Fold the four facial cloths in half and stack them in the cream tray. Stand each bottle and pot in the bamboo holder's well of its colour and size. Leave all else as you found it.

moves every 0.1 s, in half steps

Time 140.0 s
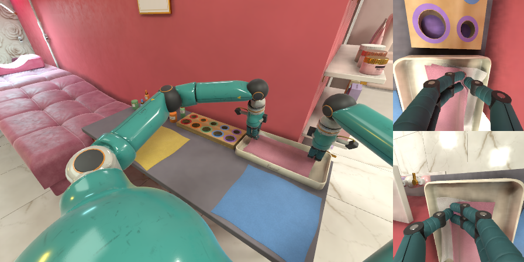C533 R600609370518595524442530425000t500482643i512493644m488491642e600565283 L555610403518596523559471575000t500519645i512503645m488503645e470563395

R513522519 L513520519
R514520517 L514520517
R514516517 L512518516
R512516516 L510516517
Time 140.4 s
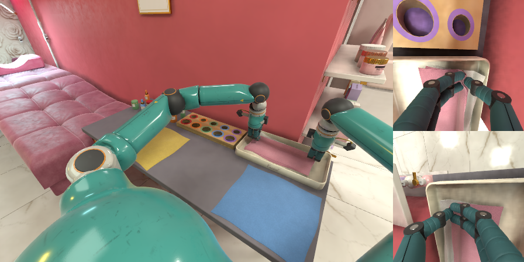C533 R603614375518595525442531425000t500482643i512493644m488491642e599567286 L558614408518596523559471575000t500519645i512503645m488503645e473565394

R509514515 L511512516501500498500
R510510513 L510510513
R507506510 L507508510
R506504507 L506504507
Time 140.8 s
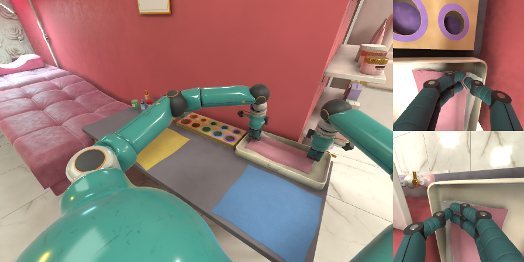C533 R605616377518595525442531425000t500482643i512493644m488491642e598569288 L560616410519595523559470575000t500519645i512503645m488503645e474567394

R503502503 L503502503
hold
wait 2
R500498500t500502499i500500499m500502500 L500498500t500490496i500504497m500504497
R500496500t500500501i500510502m500512503 Lt500495498i500493500m500494500
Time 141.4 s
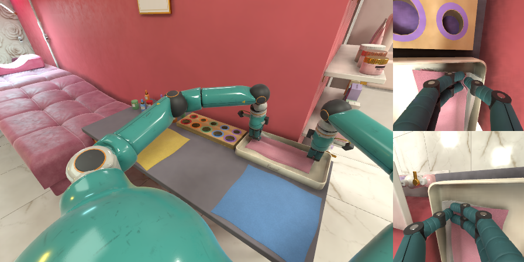C533 R605616377518595525442531425000t500482643i512494644m488492642e598569288 L560616410519595524559470575000t500519645i512503645m488503645e475567394

R500494500t500498502i500521503m500522504 L500496500t500501500i500482501m500482501
Rt500497503i500525503m500522504 L500494500t500503501i500479502m500479501
R500496500m500518502 L500494500t500505502i500483502m500482501
R500494500 L500494500t500503501i500491501m500491501
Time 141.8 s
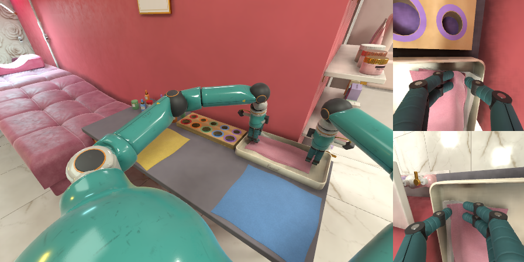C533 R605615377518595525442531425021t500479646i512518647m488516647e598569288 L560615410519595524558470575022t500521645i512482647m488482646e475566393

R500494500m500506500 L500494500
R500492500i500501500 L500492500
R500486500 L500486500
R499478497497500501500 L499478497499500502500
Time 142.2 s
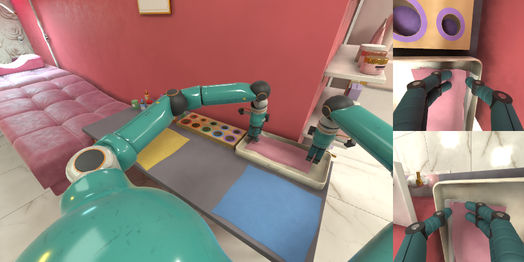C533 R605613377518595525442531425024t500479646i512520647m488520647e598568288 L560613410519595524558470575024t500521646i512480647m488480647e475566393

R496466494497500503500e497478503 L498466495497500503500
R493456490497500503500t500496500i500504500m500503500e495474498 L494456489496500505500t500504500i500496500m500496500
R491454476495500502500t500490500i500510500m500510500e499476493 L489452475494500504500t500510500i500490500m500490500
R483456464494500504500e503476484 L484456462494500504500
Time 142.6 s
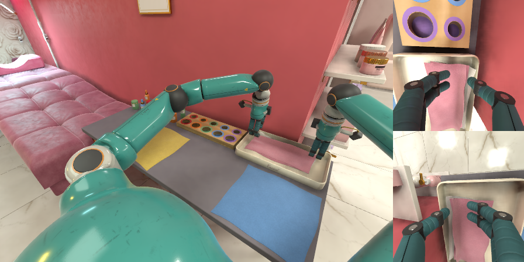C533 R603604374516596522441527424036t500473646i512526647m488526647e597563288 L558604406516597520559474576036t500527646i512474647m488474647e475561392

R477468453494500504500 L478468451494500504500
R474480445494500504500 L474480445494500504500
R473490442491500505500 L473488442493500506500
R473492442493500506500 L473490442493500506500
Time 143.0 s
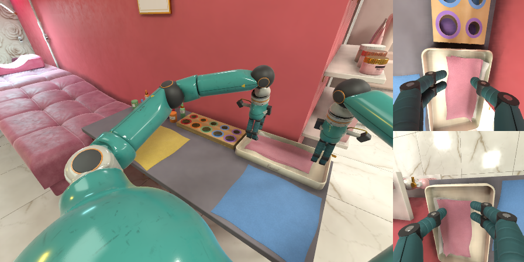C533 R598600363514597518440523423044t500469646i512530647m488530647e599560281 L553600396513598517560479577044t500531646i512470647m488470647e472558393

R471492441493500506500 L473492442494500504500
R473490442494500504500 L473490442494500504500
R475490447494500504500e506488466 L476490446493500506500e492488499
R479494454494500504500e505488469 L479494454493500506500e493484497
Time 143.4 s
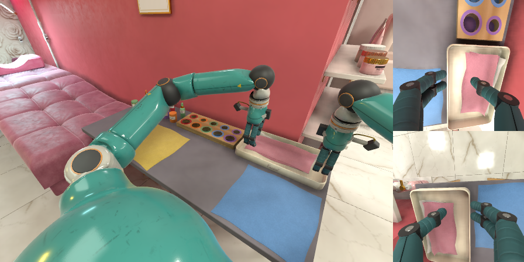C533 R592598351511598514440518422044t500469646i512530647m488530647e601559272 L547598384510599512561484578044t500531646i512470647m488470647e470556393

R485496465494500504500 L484496467e498494499
R488496477 L490496478497500501500e500498500
R494498489 L494500489497500501500
hold
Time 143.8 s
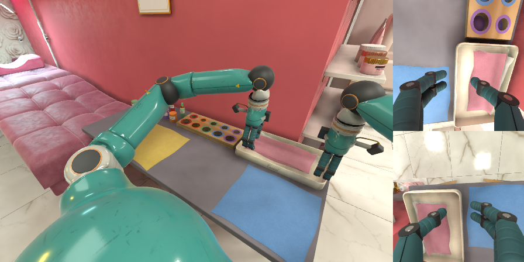C533 R589597345509599512439515422044t500469646i512530647m488530647e602558268 L545597378509599510561486578044t500531646i512470647m488470647e469554393

L500500500
hold
Rt500497500i500503500m500503500 L501500498t500503500i500497500m500497500
R498502495499500502500 L498502495499500502500
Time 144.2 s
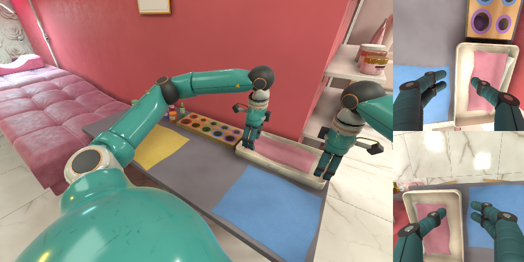C533 R589597345509599512439515422046t500468646i512531647m488531647e602558268 L544597378508599510561487578046t500532646i512469647m488469647e469555393

R494504489497500501500 L494504489
R489508480497500503500 L488508482497500503500
R485510474494500504500 L485512476494500504500
R483514469493500506500 L482514470493500506500
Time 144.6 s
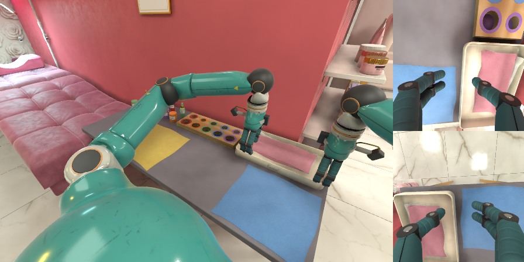C533 R587599341507599508439511421049t500466646i512533647m488533647e602558266 L542599373506600507561491579049t500534645i512467647m488467647e469555394

R482516466493500506500 L480516465493500506500
R481516463493500506500 L479516462493500506500
R480516461493500506500 L480516465493500506500
R479516462493500506500 L480516465491500505500
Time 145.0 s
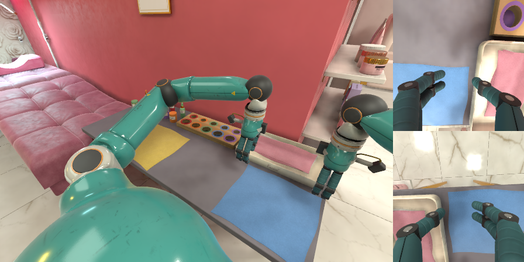C533 R582602332502600504439504421049t500466646i512533647m488533647e603559261 L537602366502600502561497579049t500534645i512467647m488467647e469557394

R481516463491500505500 L479518464491500505500
R481516463490500507500 L479518464493500506500
R481518463492500508500 L480518465492500508500
R480522465493500506500 L481522468492500508500
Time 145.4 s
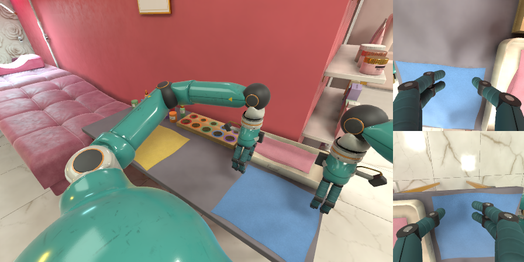C533 R578606324498600498439497421049t500466646i512533647m488533647e604561257 L533606358497600497561504579049t500534645i512467647m488467647e469559395

R483526469493500506500e500500480 L482526470491500505500
R484530471492500508500 L484532473491500505500
R487532475493500506500 L486534476493500506500
R489534480 L491534481
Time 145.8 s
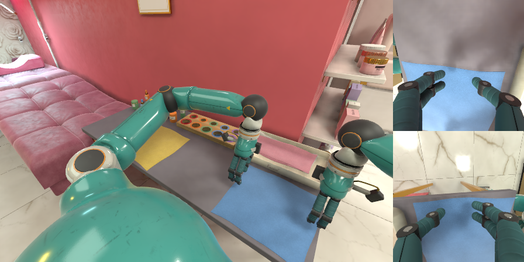C533 R575613318494600493439491421049t500466646i512533647m488533647e604561253 L529613352494599492561511579049t500534645i512467647m488467647e469563396

R493532486497500501500 L492532488
R495524491 L494524493
R496518494 L498518495
R499514497 L497514497
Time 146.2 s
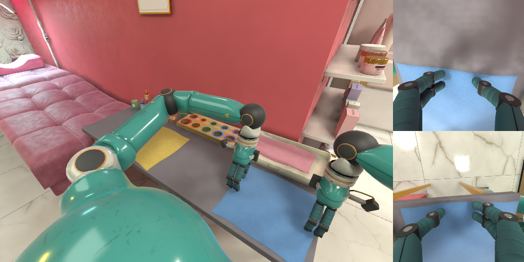C533 R574618317494600492439490421049t500466646i512533647m488533647e604563251 L528618351494599491561511579049t500534645i512467647m488467647e469566396

R500510500 L498510499
R500506500 L499506502
L500504500
R498504499t500499500
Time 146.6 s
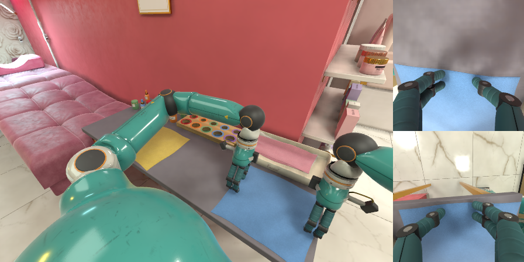C533 R574619316494600493439491421049t500466646i512533647m488533647e604564251 L528619350494599492561510579049t500534645i512467647m488467647e469567396

R497504497 L499504497
R496504494 L496504494
R492504492 L493504490
R491504490 L491504490
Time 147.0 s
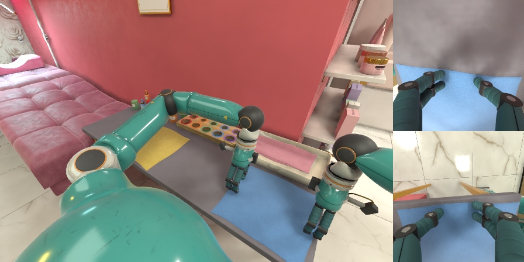C533 R573619316494600493439491421053t500463646i512533647m488533647e604563250 L527619349494600492561510579053t500537646i512467647m488467647e469567396

R492504488 L491504490t500497500
R490504487t500504499 L492504488t500496500
R490504487 L490504487t500495500
R490504487t500505499 L490504487t500494500
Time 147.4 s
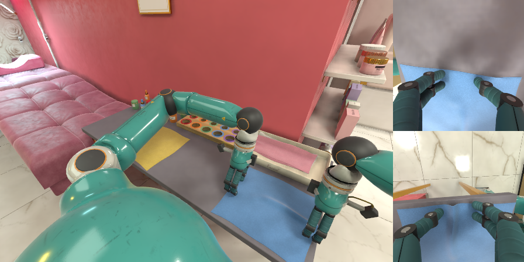C533 R571619314494600493439491421052t500464645i512533647m488533647e604563249 L526619348494600492561510579053t500537646i512467647m488467647e469566396

R492504488t500505500 L491504490e501494498
R491504490 L491504490t500494500
R491502490t500505500 L491504490t500495499
R493504490 L491504490t500495499
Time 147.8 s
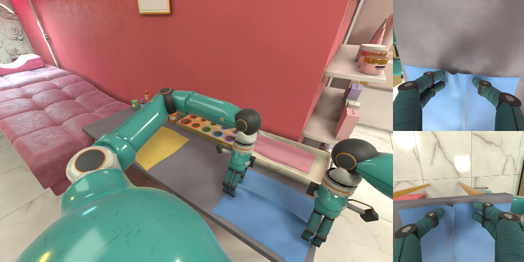C533 R570619312494600493439491421050t500465645i512533647m488533647e604563248 L524619346494600492561510579050t500534646i512467647m488467647e469565396

R494504493t500505500 Lt500495499
L498502495
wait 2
Lt500498500
Rt500503500i500496500m500496500 L498502499t500499500
